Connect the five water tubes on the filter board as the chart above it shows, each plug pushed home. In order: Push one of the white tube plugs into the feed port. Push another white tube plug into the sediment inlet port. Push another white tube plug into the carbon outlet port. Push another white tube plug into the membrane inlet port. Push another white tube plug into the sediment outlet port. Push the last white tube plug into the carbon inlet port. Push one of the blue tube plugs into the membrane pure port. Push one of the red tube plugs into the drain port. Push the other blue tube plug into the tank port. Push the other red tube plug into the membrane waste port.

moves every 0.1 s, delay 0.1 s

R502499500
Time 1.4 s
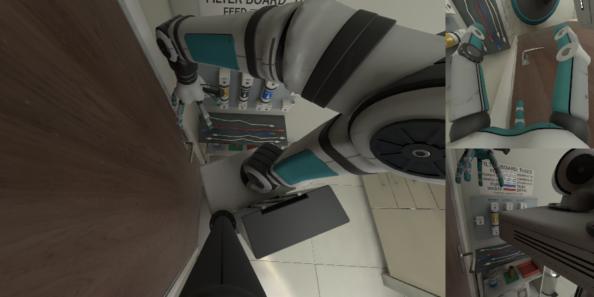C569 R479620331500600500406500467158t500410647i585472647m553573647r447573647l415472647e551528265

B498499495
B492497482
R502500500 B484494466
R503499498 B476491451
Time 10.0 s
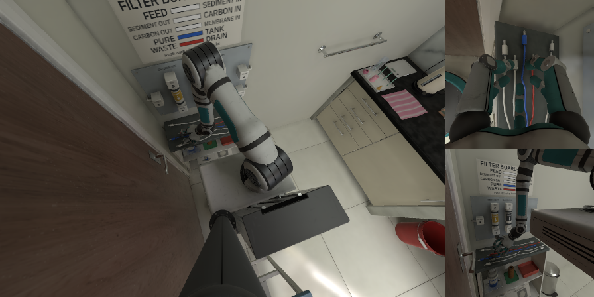C569 R444731355435576509536519591041t500472646i527491647m517523647r483523647l473491646e491583342

R500514492499483498500
R501513493500484499500
R501511493500486499500
R501507495500490499500
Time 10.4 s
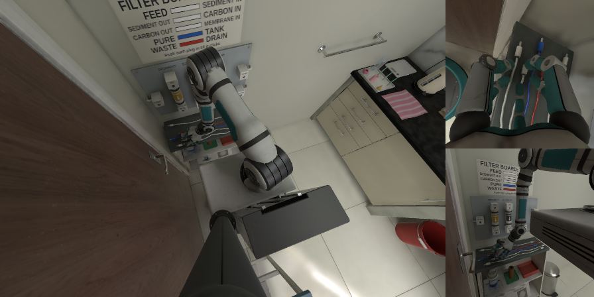C569 R443737352437577495515519597041t500472646i527491647m517523647r483523647l473491646e492588344

R501503497500495500500
R501500499500498500500
R501499499
hold
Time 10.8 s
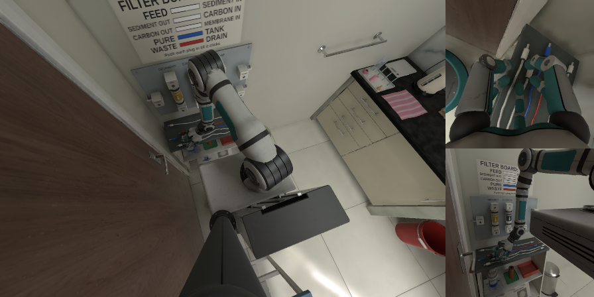C569 R443740351438578488506519598041t500472646i527491647m517523647r483523647l473491646e492590345

hold
hold
R492500500500499500500t500503500i497501500m498497500r502497500l503501500
R483502500500497500500t500504500i495502500m497496500r503496500l504502500
R480503499500496500500t500504500m497496500r503496500l504502500
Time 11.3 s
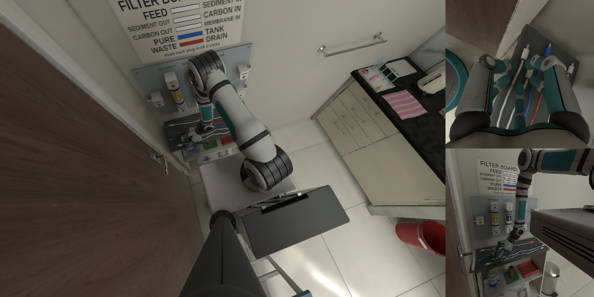C569 R442740351438578488505519598040t500472646i527491647m517523647r483523647l473491646e491590344

R481504499500497500500t500502499i496502498m497496498r503496498l504501498
R483505499500498500500t500511495i485505492m491487492r509487492l515505492
R487507499500498500500t500501500i499500500m500499500r500499500l501500500
R491508498t500504498i493502497m496494497r504494497l507502497
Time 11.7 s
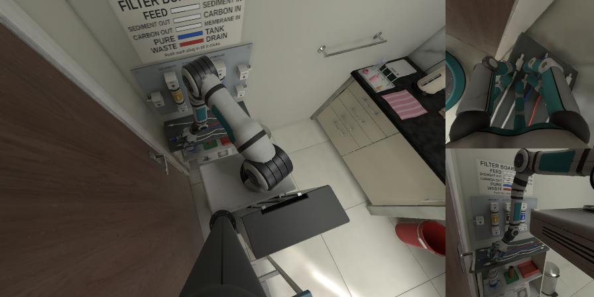C569 R433742351439578485501519598025t500478645i519494645m512516645r488516645l480494644e486594342

R494508498t500508496i487504493m492490493r508490493l512504494
R497508498t500498501i502499501m501502501r499502501l497499501
R498509499t500501500i498501500m499498500r501498500l502501500
R499508499t500493505i512497506m507509506r493509506l489497506
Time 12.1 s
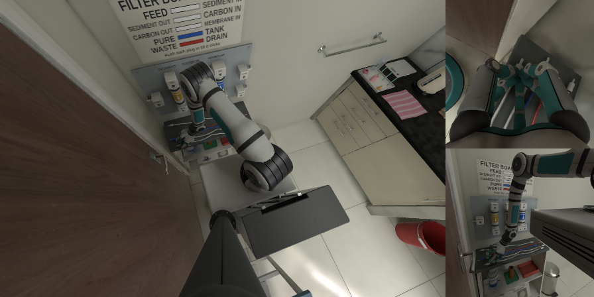C569 R430746350440578484499519598009t500485642i510496641m507509641r493509641l489496641e484598341

R500506499r495507504
R500502499t500496502
Rr496504502
Rr499502501
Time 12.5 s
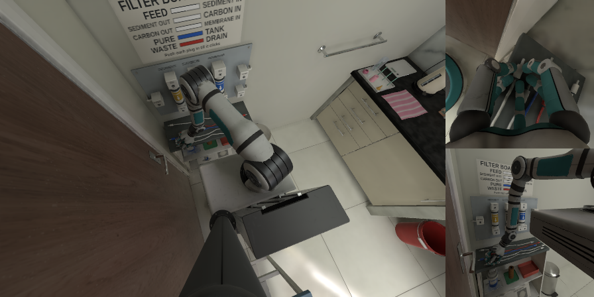C569 R429749350439578484499519598027t500478647i521493646m513517646r488517646l479493646e483601341

Rr500501500
hold
hold
R501500500t500501500i499500500m499499500r501499500l502501500
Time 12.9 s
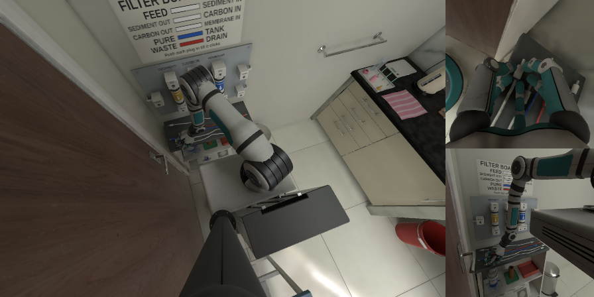C569 R429749350439578484500519598029t500478646i522493646m513518647r487519647l479493647e483601341

R501501500t500505500i495501500m497496500r503496500l505502500
R502502499t500508500i492503500m495493500r505493500l508503500
R502502499t500510500i490503500m497496500r506492500l505502500
R501502499t500505500i495502500m496495500r499500500l500500499
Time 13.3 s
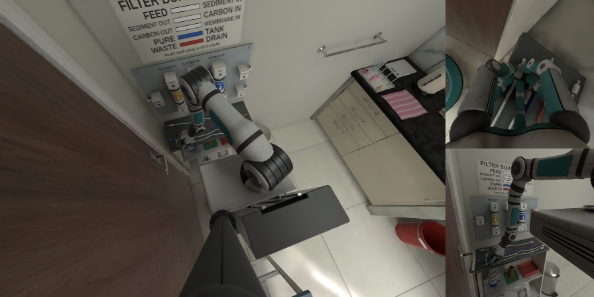C569 R429750350439578484500519598019t500483646i517495647m510514647r490515647l483494647e483602342

R501502499i497501499r499499499l501501499
Rt500505497i492503495m494492495r504491495l510504495
hold
Rl509504497
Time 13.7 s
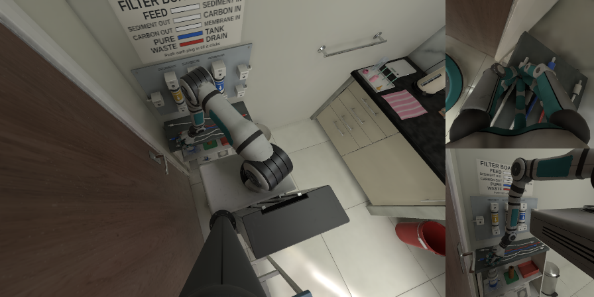C569 R429751350439578484500519598009t500489645i512496646m507509646r493513646l486494646e483603342

R501498499
R501488499
R500477500t500502499i494502497
R499471502500502501500
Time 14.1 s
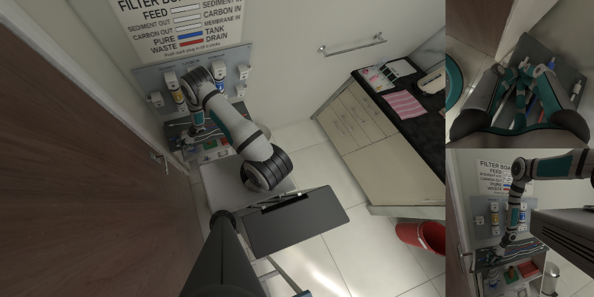C569 R430749349439578484500519598007t500490645i511497645m506508644r494512646l488495646e483601341

R497470504500504501500
R495469506500506501500t500499501i500500501m502503502r497499500l499501500
R493468507500507501500t500502499i495502497m497497498r502493496l507504496
R492465509500509501500
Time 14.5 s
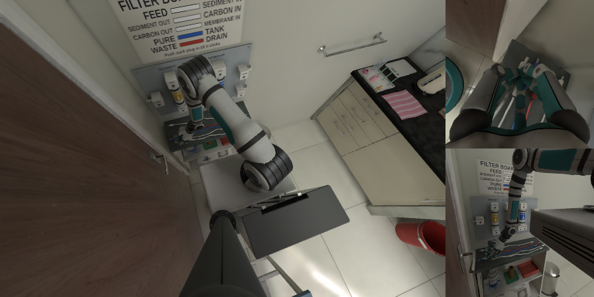C569 R427735352438577489506519598009t500489646i512496646m507509645r493513646l487494647e485586338

R491462510500510502500t500503498i494502496r503491496
R490459512500512503500
R488456513500513503500
R488453513500512503500
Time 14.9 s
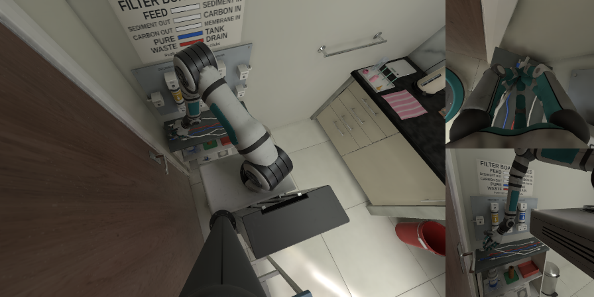C569 R423718357434575499522520596007t500489645i511497645m506508645r494512646l488495646e487573332

R488452513500510504500
R489450514500509503500
R489449515500508502500
R489449513500509502500
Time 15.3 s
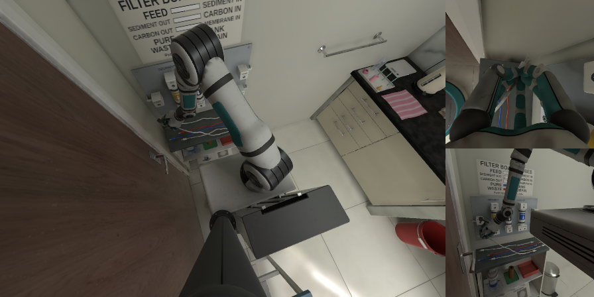C569 R417697364432572509535521591007t500489645i511497645m506508645r494512646l488494646e493559324

R490452512500511502500
R492464509501514501500
R496478505501517501500
R499490501500517500500
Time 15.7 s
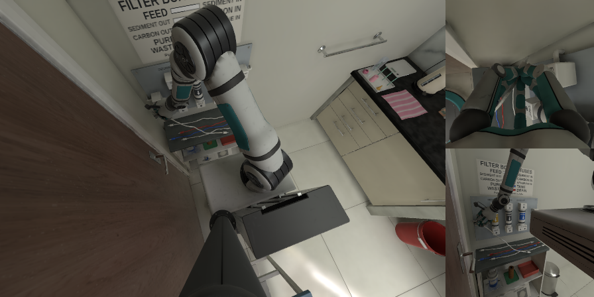C569 R413681369432571520548522585007t500489645i511496645m506508645r494512646l488494646e496551317

R501496500500516500500
R501499499500515500500
R502501498500514500500
R502501498500514500500
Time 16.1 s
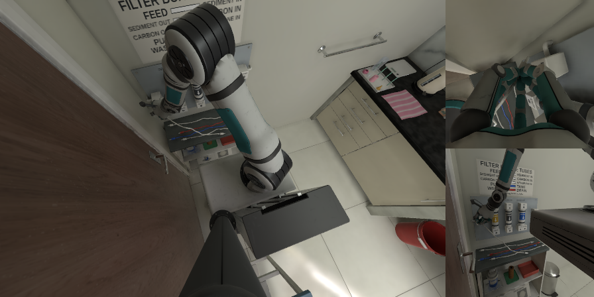C569 R412678370440571537569522569007t500489645i511496645m506508645r494512646l488494646e494549311

R502501498501515500500
R502502498501515500500
R503502498500515500500
R502502498500516500500
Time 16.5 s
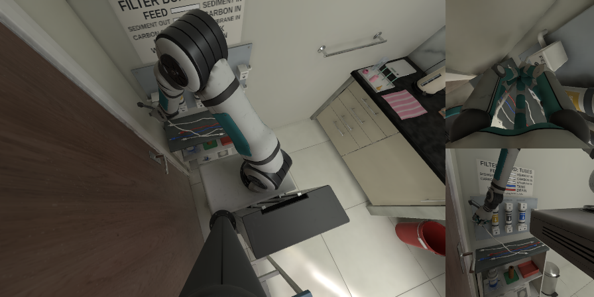C569 R413680369449571549582522553007t500489645i511496645m506508645r494512646l488494646e490549308

R502502498500518500500
R502502498500519500500
R502502498500519500500
R503503498500518500500
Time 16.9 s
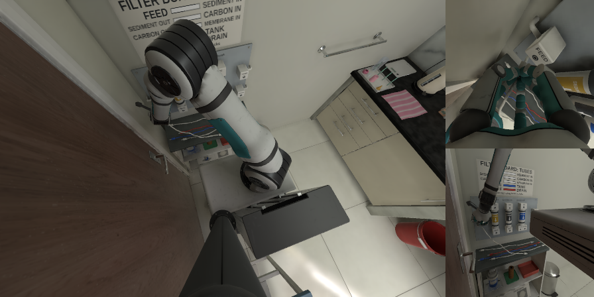C569 R413681369462571559592522533007t500489645i511496645m506508645r494512646l488494646e487551305

R503502498500516500500
R503501498500511500500
R502500498500506500500
hold
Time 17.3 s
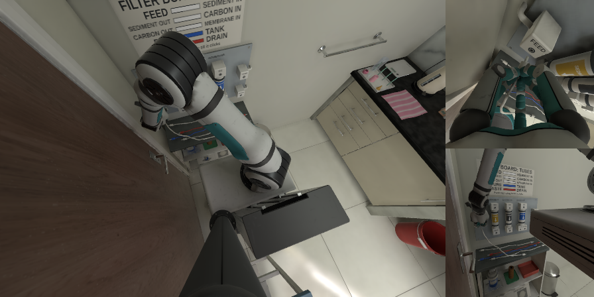C569 R414682369476571566597522512007t500489645i511496645m506508645r494512646l488494646e483554302

hold
hold
hold
hold
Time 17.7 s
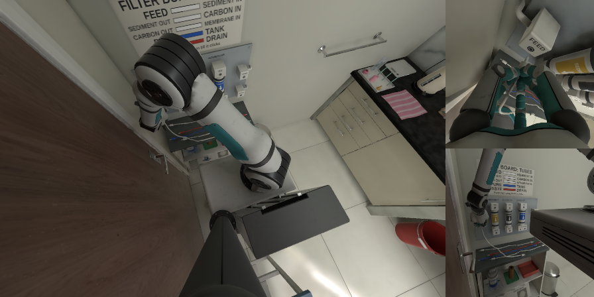C569 R414682369477571567597522510007t500489645i511496645m506508645r494512646l488494646e482554302

R500497503498500499500
R498496506496500499500
R498495508496501499500
R498495508496500499500
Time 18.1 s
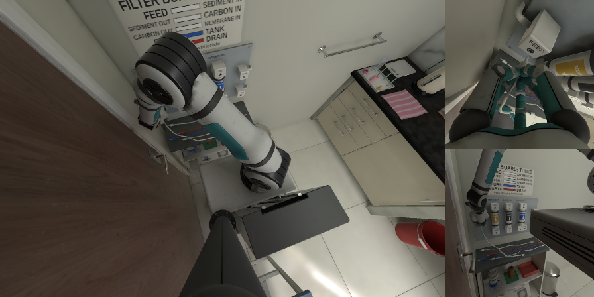C569 R413682371478574564597521509007t500489645i511496645m506508645r494512646l488494646e483554304

R498498507497500499500
R500501506
R501503505
R502503504
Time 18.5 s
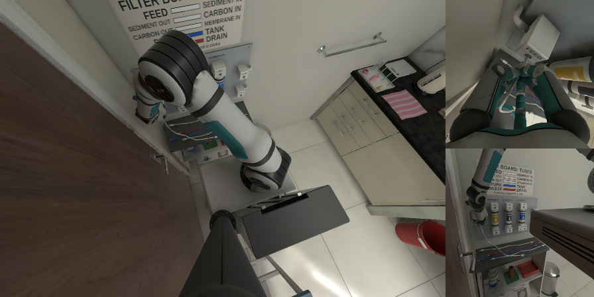C569 R412681373479576562598520508007t500489645i511496645m506508645r494512646l488494646e483555305

R501502503
R501500502
R501499503503500501500
R500498503505500502500
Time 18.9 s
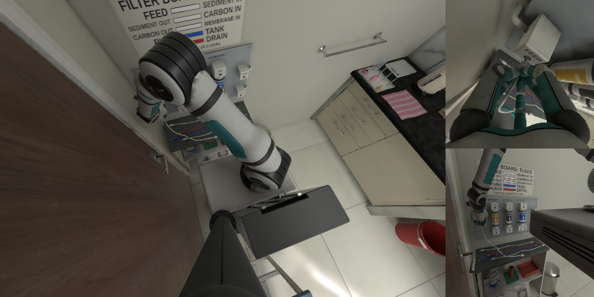C569 R412683375479576562598520508007t500489645i511496645m506508645r494512646l488495646e482556306

R499498504506500502500
R499497505505500502500
R499498506505500502500
R499498506504500502500
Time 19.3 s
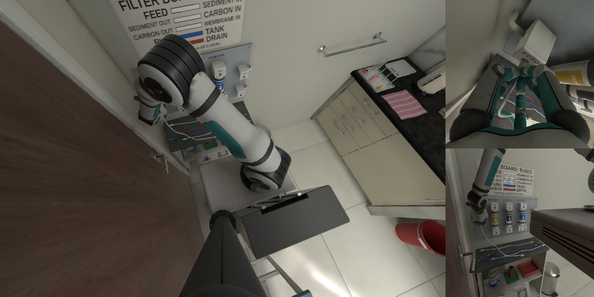C569 R412682377477570567597522510007t500489645i511496645m506508645r494512646l487495646e481557306

R499497507504500502500
R498497509504500501500
R498497511503500501500
R497497513503500501500m498496498
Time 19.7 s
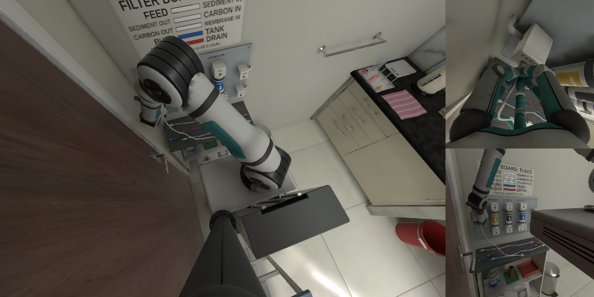C569 R411682378476567570597523511007t500490645i510497645m505508645r492513647l486495647e480558307

R498497511
R498495509
Rr505491495
R499496508
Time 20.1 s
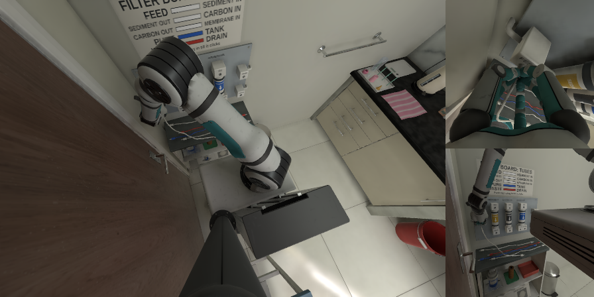C569 R411681380476566571597523512007t500490645i510497645m504508644r492514647l484496647e480558308

R500499503
R502501499
R503502496499500500500
R503501495497500500500t500500501i498501499m501500500r502494497l505504497
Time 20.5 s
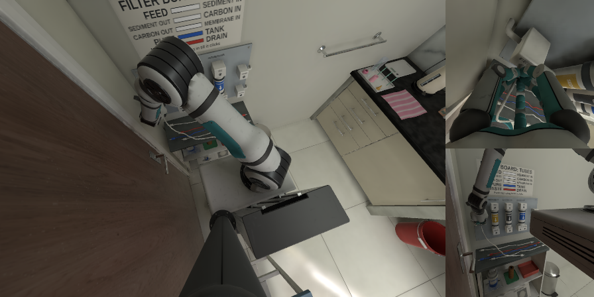C569 R411681379476566571597523512006t500490645i510497645m504508644r493513647l487493647e480558307

R503500496t500502499i495502497m499497498r503492496l507505496
hold
Ri494502497
Rt500502499
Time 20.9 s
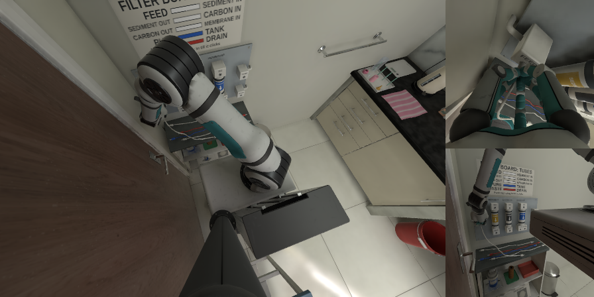C569 R411682377476568569597523511005t500490645i511496645m505507644r494512646l488494646e481557306

hold
hold
hold
hold
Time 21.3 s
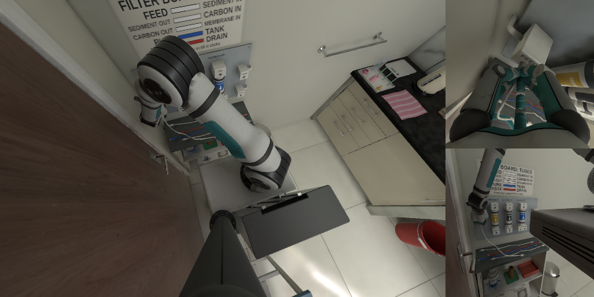C569 R411682377476568570597523511005t500490645i511496645m505507644r494512646l488495646e481557306

R501499500502500500500t500500499i496501498m499499499r501494497l505503497
R500499501503500501500t500493501i504499500m504506501r497501499l497501499
Rt500485502i513496501m510513502r491509500l488498500
R501499501t500483502i515495501m511515502r490511500l485496500
